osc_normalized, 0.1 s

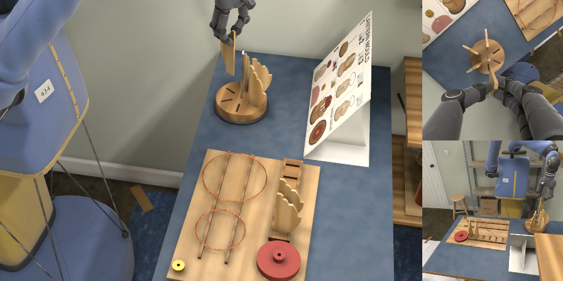R 591 308 254, -4 -7 -100, -60 -80 8, 0, tips 0 -11 176, 15 11 177, -15 11 178. Base. Camera 962 -1165 1353, -20 67 -71, 96 27 -1

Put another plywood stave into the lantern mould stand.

[-0.003, 0.005, -0.098, 0.001, 0.006, 0.062, 1.00, 0.000, 0.000, 0.000, 0.000, 0.000, 0.000, 0.000, 0.000, 0.000, 0.000, 0.000, 0.000]
